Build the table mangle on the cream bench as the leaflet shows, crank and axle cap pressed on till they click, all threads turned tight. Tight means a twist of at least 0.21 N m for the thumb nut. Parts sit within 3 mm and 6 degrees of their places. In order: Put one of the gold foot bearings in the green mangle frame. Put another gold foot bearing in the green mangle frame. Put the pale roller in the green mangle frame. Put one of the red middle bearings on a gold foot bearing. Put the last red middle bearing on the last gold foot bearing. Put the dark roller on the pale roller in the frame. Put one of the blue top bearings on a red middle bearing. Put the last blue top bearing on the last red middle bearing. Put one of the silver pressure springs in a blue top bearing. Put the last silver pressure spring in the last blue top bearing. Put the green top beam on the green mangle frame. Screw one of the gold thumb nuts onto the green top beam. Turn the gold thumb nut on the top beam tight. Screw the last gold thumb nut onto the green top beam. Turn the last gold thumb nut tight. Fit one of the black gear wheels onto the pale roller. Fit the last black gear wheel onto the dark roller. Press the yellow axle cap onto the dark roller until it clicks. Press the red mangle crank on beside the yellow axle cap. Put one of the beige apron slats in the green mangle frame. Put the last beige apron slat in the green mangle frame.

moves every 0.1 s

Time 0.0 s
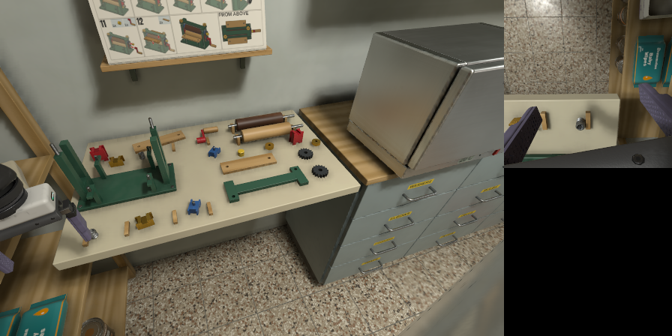C541 R411599308500600500413499450110e404579227 E470542

hold
R500498500
R500491500e500492500
R500483500e500483500
R500475500e500475500
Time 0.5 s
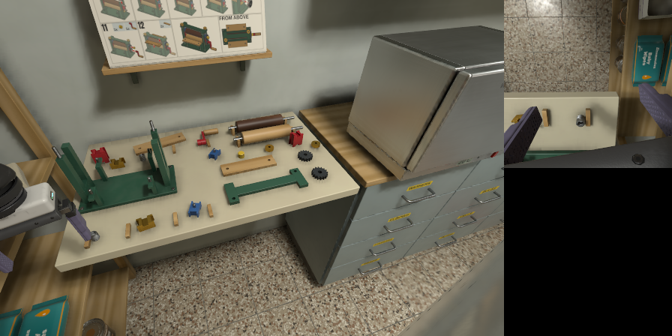C541 R411599308500600500413499450110e404579227 E470542

R500472500e500473500
R500471500e500472501
R500473500e500474500
R500475500e500475500
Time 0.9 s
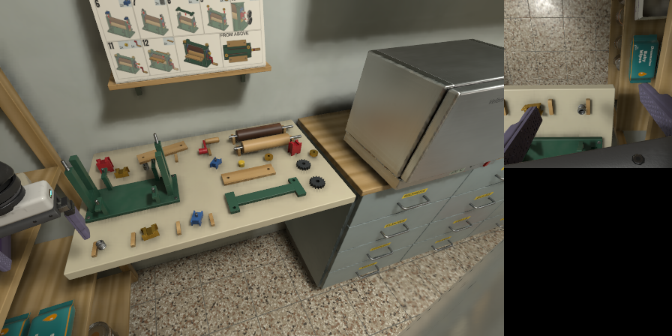C541 R411597308499600500413499450110e404578227 E470542

R500476500e500476500
R500479500e500479499
R500485500e501483498
hold
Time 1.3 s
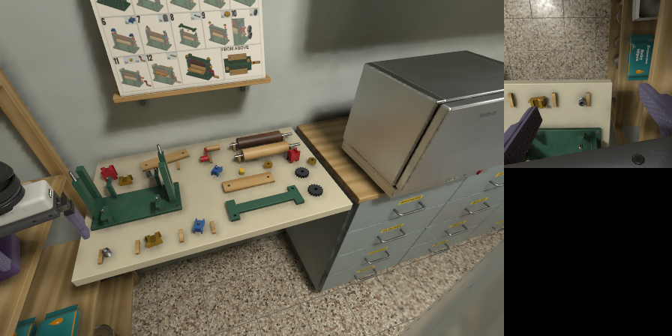C541 R411598308499600500413499450110e404578227 E470542

hold
hold
hold
hold
B504498495
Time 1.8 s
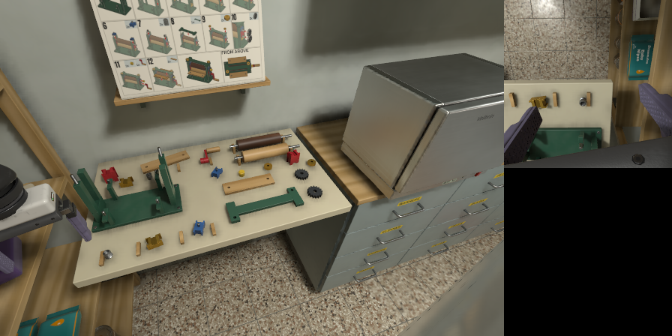C541 R411599308500600500413500450110e404579227 E470542

B515493482
B530486463
B542479447
B547475440
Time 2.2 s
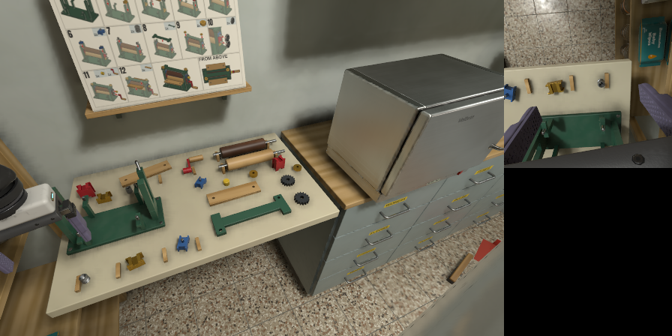C541 R411599308500600500413500450110e404579227 E470542

B545477443
B536482455
B521490473
hold
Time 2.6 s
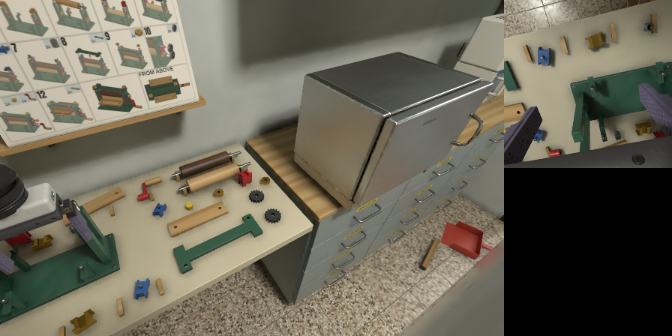C542 R411599308499600499413499450110e404579226 E470542

hold
hold
hold
hold
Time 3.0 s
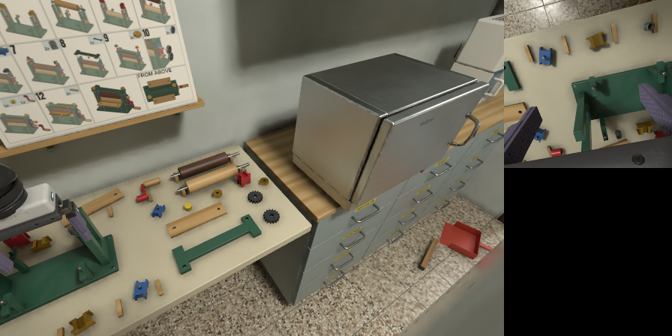C541 R411599308500600500413499450110e404579227 E470542

hold
R500499499
hold
hold
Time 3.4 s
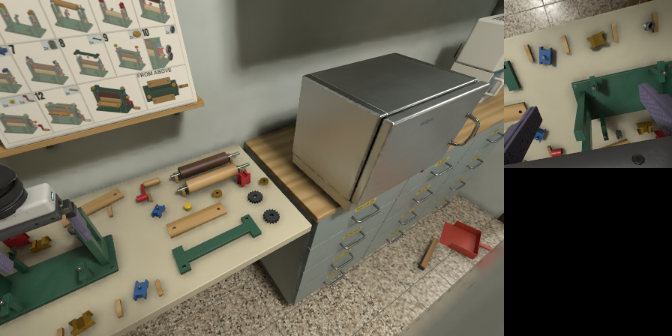C541 R411599308500600500413499450110e404579227 E470542

R500500500 E508502
E532506
E566513
E600520
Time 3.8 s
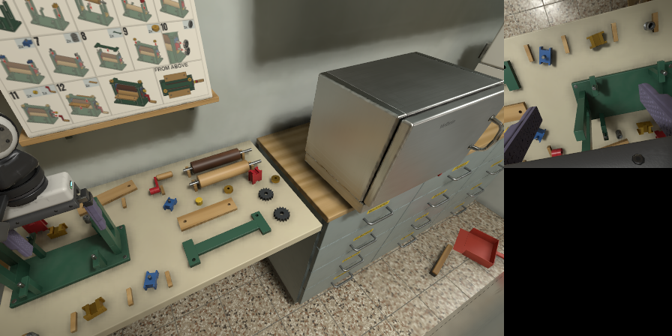C542 R419599317499600500409499458110e404579236 E475543

E621524
E623524
E606521
E572514
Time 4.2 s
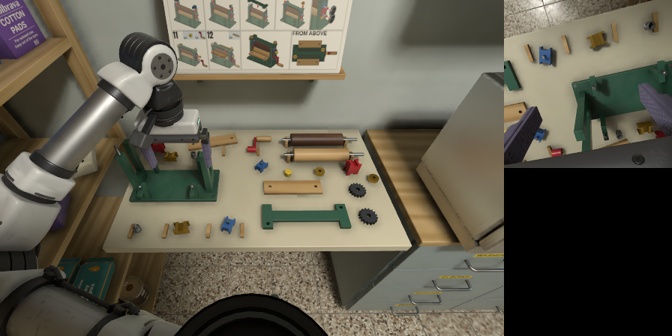C548 R469597346499600500400499505110e418577282 E503548

hold
hold
hold
hold
